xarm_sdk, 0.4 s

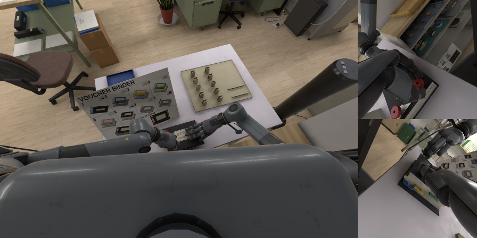R 323 -156 726, -2 24 -97, -25 94 24, 28, tips 58 103 74, 33 142 97, 6 153 102, -22 145 97. L 246 37 787, -2 0 -100, 15 99 0, 23, tips 17 -28 123, 25 -67 125, 6 -68 126, -13 -40 66. Base. Head -4 68. Camera 103 -3 1500, 38 -3 -93, -7 -100 0
right.set_servo_cartesian([322.6, -156.1, 726.5, 166.0, 2.2, -165.8])
right.set_gripper_position(244)
right.move_thumb(58.1, 103.4, 73.7)
right.move_index(33.3, 142.4, 96.7)
right.move_middle(5.6, 152.6, 101.9)
right.move_ring(-21.9, 144.5, 96.8)
left.set_servo_cartesian([245.5, 36.5, 786.7, 179.9, -0.9, 171.4])
left.set_gripper_position(201)
left.move_thumb(17.0, -27.9, 123.3)
left.move_index(25.3, -66.6, 124.8)
left.move_middle(5.6, -67.5, 125.7)
left.move_ring(-13.1, -40.5, 66.4)
base.move(0.0, 0.0, 0.0)
head.move(-3.8, 67.9)

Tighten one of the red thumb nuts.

right.set_servo_cartesian([321.6, -160.4, 715.3, 170.0, 1.4, -165.6])
right.set_gripper_position(115)
right.move_thumb(57.8, 103.6, 73.7)
right.move_index(33.3, 140.5, 98.9)
right.move_middle(4.6, 129.6, 119.9)
right.move_ring(-21.9, 144.7, 96.8)
left.set_servo_cartesian([248.0, 35.2, 786.4, 179.9, -0.6, 157.2])
left.set_gripper_position(82)
left.move_thumb(18.0, -40.7, 120.3)
left.move_index(24.5, -59.5, 122.8)
left.move_middle(5.6, -59.9, 122.6)
left.move_ring(-13.1, -40.5, 64.4)
base.move(0.0, 0.1, 0.0)
